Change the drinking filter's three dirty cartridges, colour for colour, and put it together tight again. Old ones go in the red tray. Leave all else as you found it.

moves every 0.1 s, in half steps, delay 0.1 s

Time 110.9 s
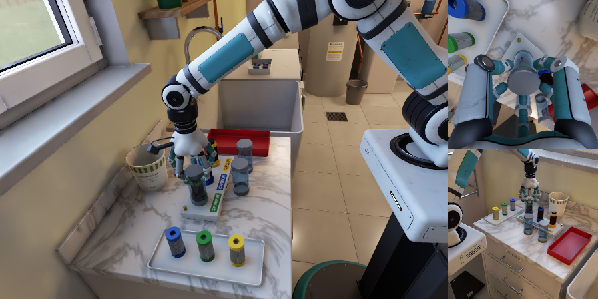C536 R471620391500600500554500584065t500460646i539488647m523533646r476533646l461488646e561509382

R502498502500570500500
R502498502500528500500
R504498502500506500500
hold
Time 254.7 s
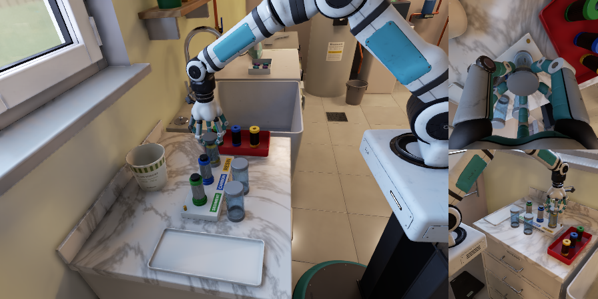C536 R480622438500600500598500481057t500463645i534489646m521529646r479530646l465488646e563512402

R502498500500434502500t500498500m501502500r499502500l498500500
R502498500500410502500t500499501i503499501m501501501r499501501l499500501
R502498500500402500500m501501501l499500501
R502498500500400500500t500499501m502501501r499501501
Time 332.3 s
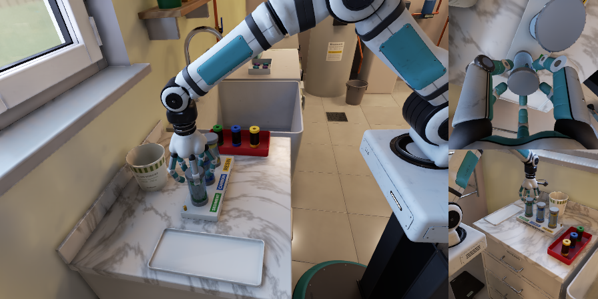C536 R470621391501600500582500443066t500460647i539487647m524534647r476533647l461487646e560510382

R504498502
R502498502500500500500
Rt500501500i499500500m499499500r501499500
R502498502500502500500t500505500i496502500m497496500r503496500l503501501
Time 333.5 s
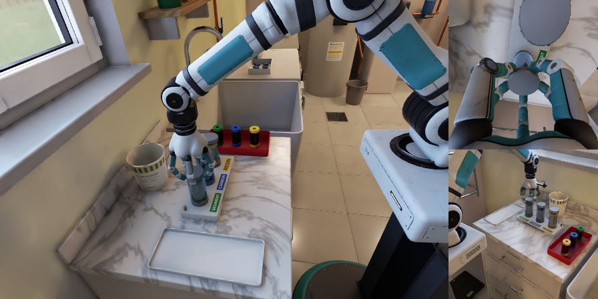C536 R470621391500600500555500416052t500467647i533489647m521528647r480528647l468490647e560510383

R502498500500600500500t500534480i457514470m472463469r527463470l542513470
R502496500500600500500r526464470l541513471
R502496500500600500500
R502496500500600500500i459514471
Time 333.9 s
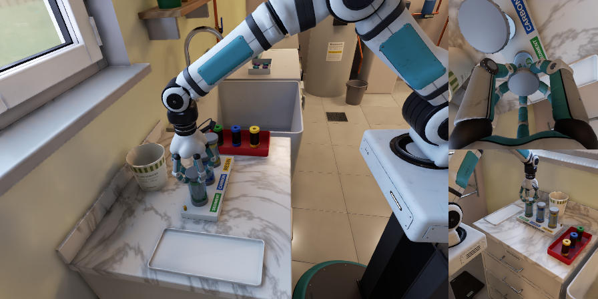C536 R471622391500600500482500402050t500468646i531490646m521527646r480527646l469490646e560510383

R502496500500600500500r526465471
R502496500500600500500
R502496500500600500500
R502496500500600500500
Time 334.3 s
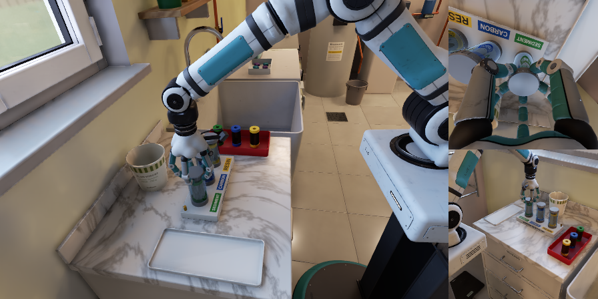C536 R471622391500600500419500441050t500468646i531490646m521527646r480527646l469490646e560510382

R502496500500600500500
R500496500500600500500
R500496500500600500500
R500496502500600500500
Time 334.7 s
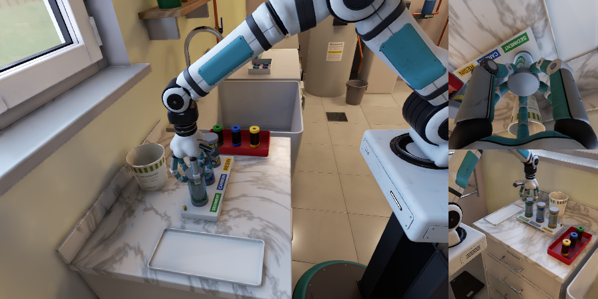C536 R471622391500600500401500514050t500468646i531490646m520527646r480527646l469490646e560510382

R500496502500600500500
R500496502500600500500
R500496502500600500500
R500496502500600500500
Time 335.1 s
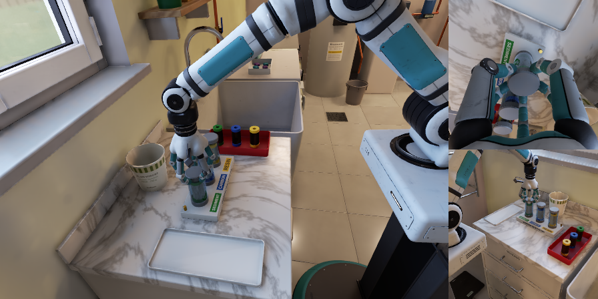C536 R471622391500600500438500578050t500468646i531490646m520527646r480527646l469490646e560510382

R500496502500598500500
R502496502500578500500
R502496502500552500500
R502496502500538500500
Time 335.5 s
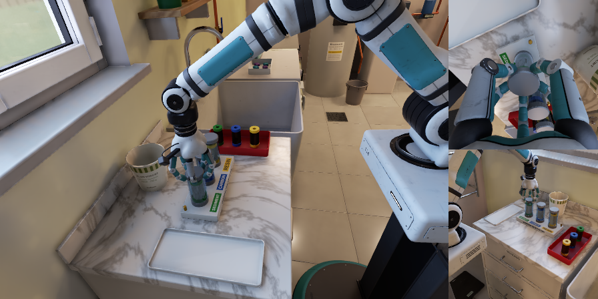C536 R471622391500600500497500600050t500468646i531490646m521527646r480527646l469490646e560510382

R502496502500536500500
R502496504500534500500
R502496504500534500500i459516471m471465469r527465471l541512471
R502496504498534500500
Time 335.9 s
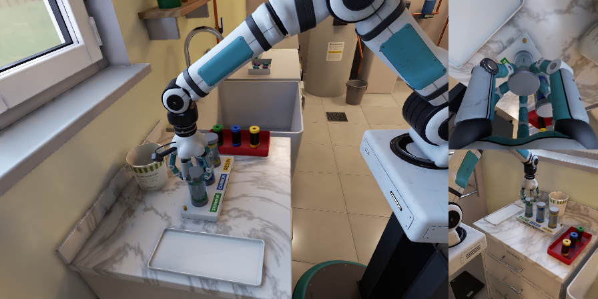C536 R471622391500600500524500597050t500468646i531489646m521526646r481527646l469490646e560510382

R502496504498534500500
R502496504500536500500
R502496502500536500500
R500496504500536500500i460518471m468467470r523463471l542508472
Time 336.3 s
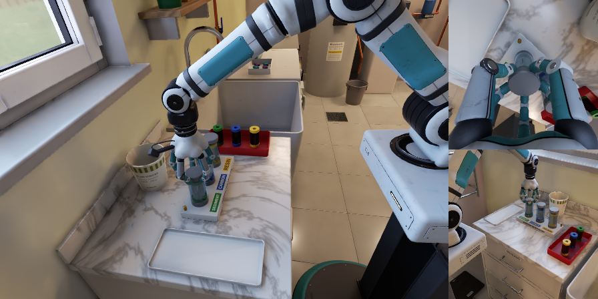C536 R471622391500600500547500588050t500468646i531487646m524525646r484529646l470493646e560510382

R500496504500538500500t500532481i460521470m465468469r520461471l541504472
R500496506500532500500i461523470m463470469r517459471l542500472
R502498504500488500500i462526470m460472469r515458472l542496473
Ri464528471m459473469r514457472l544493472
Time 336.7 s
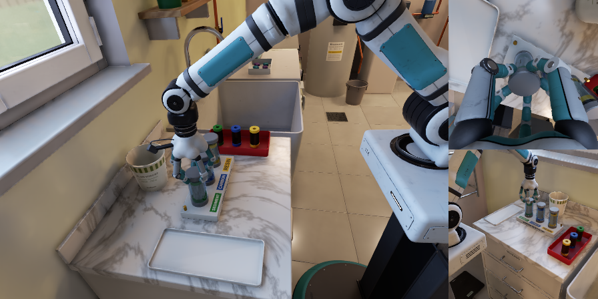C536 R471622391500600500561500579051t500468646i528483645m527522646r488531646l469498645e560510382

R504498502
Ri463527471m462471469r517458471l545498471
hold
Rt500519491i474515485m478478485r512474487l529503486
R504500502t500502499i497502499m497498499r501497499l503500499
R504502502498508500500t500499500i501500500m500500501r500500501l500499500
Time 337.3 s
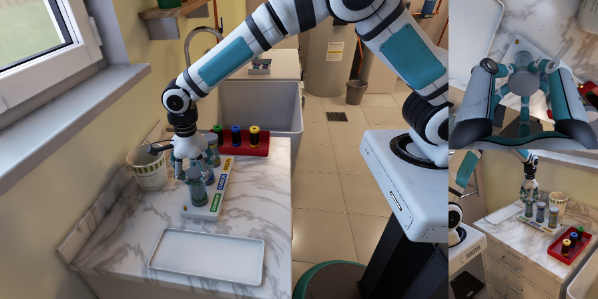C536 R470622391500600500553500585051t500468646i529486646m524524646r484530646l468494646e560510382

R504502502498506500500m500501500r499500500l500499500
Rt500500499m499501500r499500500
Ri500501500l500499500
R504498502t500496500i504500500m501504500r497502500l497498500
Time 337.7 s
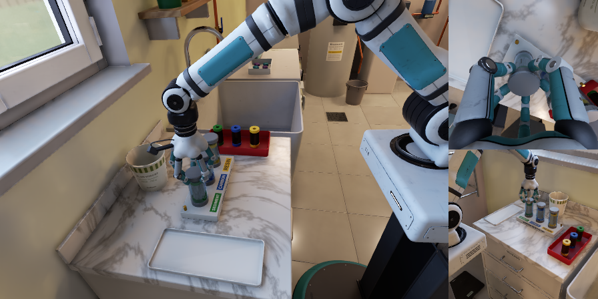C536 R471622391500600500556500583056t500465646i531484646m527525647r483532647l466494646e560510382

R504494502t500491500i510501500m501509499r493505499l492494499
R504488502t500487501i514500500m503513499r490507500l489492500
R502478502t500489500i513500500m503511500r491507500l490493500
R504464500t500494500i507500500m502507500r494504500
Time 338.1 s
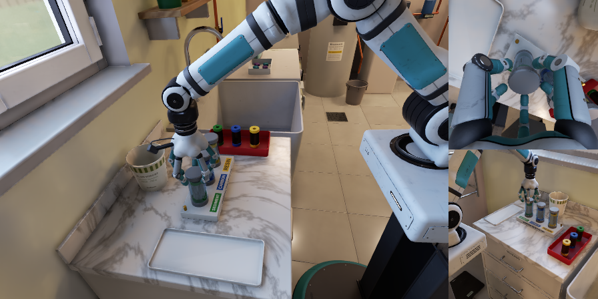C536 R471621391500600499556500583073t500455646i542484646m528535646r476537646l458488646e560510382

R510450500t500498500r497502500
R524446498
R540454494
R552462492
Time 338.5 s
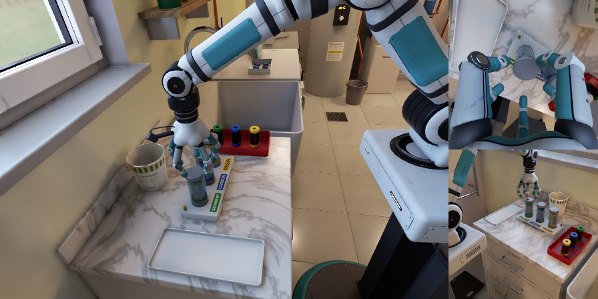C536 R474611390500600500556500583082t500451646i546485646m529539646r472540646l454486646e565506382

R560468490
R556476492
R542484494
R526490498
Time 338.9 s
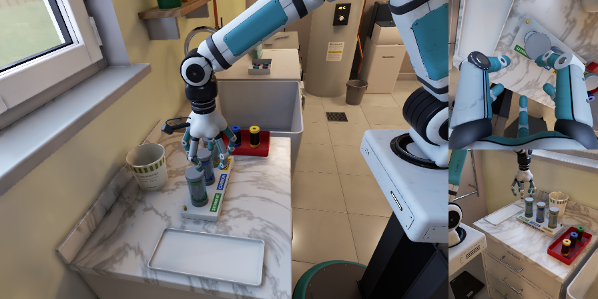C536 R486605388500600500556500583082t500451646i546485646m529540646r472540646l454486646e576498380

R512494500
hold
hold
hold
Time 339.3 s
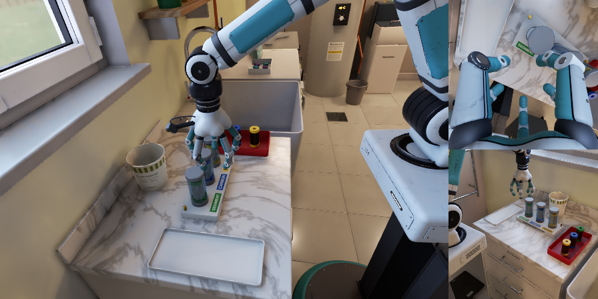C536 R488604387500600500556500583082t500451646i546485646m529540646r472540646l454486646e579496380

hold
R504500502
hold
hold
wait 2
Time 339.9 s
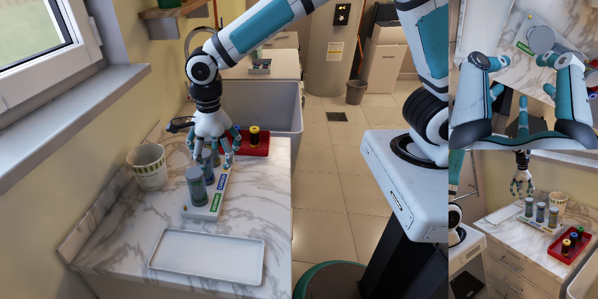C536 R488604387500600499556500583082t500451646i546485646m529540646r472540646l454486646e579496380

hold
hold
hold
hold
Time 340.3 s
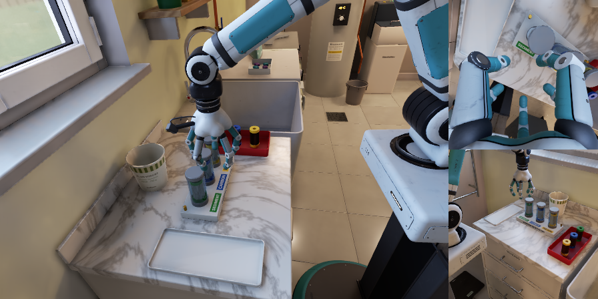C536 R488604387500600499556500583082t500451646i546485646m529540646r472540646l454486646e579496380

hold
hold
hold
hold
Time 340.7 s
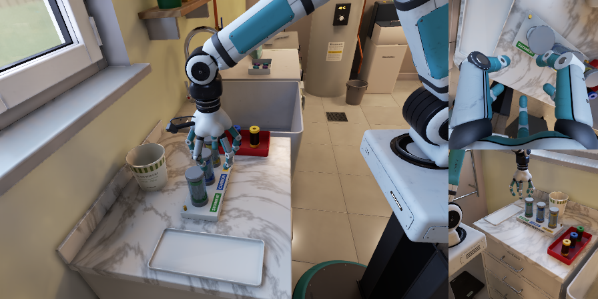C536 R488604387500600499556500583082t500451646i546485646m529540646r472540646l454486646e579496380

done
